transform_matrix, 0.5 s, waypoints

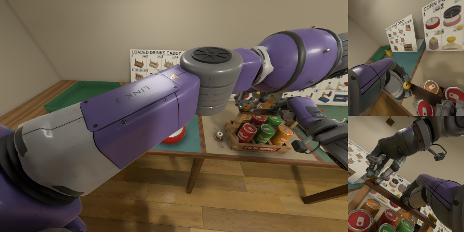R 644 -134 189, 63 28 -72, 66 31 69, 0, tips 16 52 121, 25 55 126, 6 55 126, -10 42 59. L 604 -34 199, -1 -2 -100, -25 -97 2, 19, tips 15 -29 125, 24 -64 126, 6 -62 126, -10 -40 66. Base. Head 29 44. Camera 173 40 477, 63 35 -69, 49 -87 0
right matrix: -0.414 0.655 0.632 0.644 0.910 0.305 0.280 -0.134 -0.010 0.691 -0.723 0.189; gripper: 0.000; thumb: 0.016 0.052 0.121; index: 0.025 0.055 0.126; middle: 0.006 0.055 0.126; ring: -0.010 0.042 0.059
left matrix: 0.969 -0.246 -0.006 0.604 -0.246 -0.969 -0.018 -0.034 -0.001 0.019 -1.000 0.199; gripper: 0.019; thumb: 0.015 -0.029 0.125; index: 0.024 -0.064 0.126; middle: 0.006 -0.062 0.126; ring: -0.010 -0.040 0.066
base: 0.000 0.000 0.000
head: 0.507 0.766

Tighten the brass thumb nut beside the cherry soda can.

right matrix: -0.410 0.679 0.609 0.646 0.912 0.309 0.269 -0.133 -0.005 0.666 -0.746 0.175; thumb: 0.016 0.049 0.122; index: 0.024 0.050 0.125; middle: 0.006 0.048 0.124
left matrix: 0.636 -0.771 -0.008 0.606 -0.771 -0.636 -0.015 -0.034 0.006 0.016 -1.000 0.198; gripper: 0.002; thumb: 0.016 -0.041 0.121; index: 0.023 -0.055 0.124; middle: 0.006 -0.058 0.125; ring: -0.010 -0.040 0.061
